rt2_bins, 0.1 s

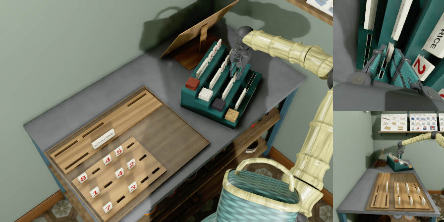R 776 -603 103, 0 0 -100, 87 50 0, 22. Base. Camera -47 294 1337, 52 -31 -80, -52 -85 0

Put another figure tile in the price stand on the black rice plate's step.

0 127 132 139 128 128 128 205 128 128 128
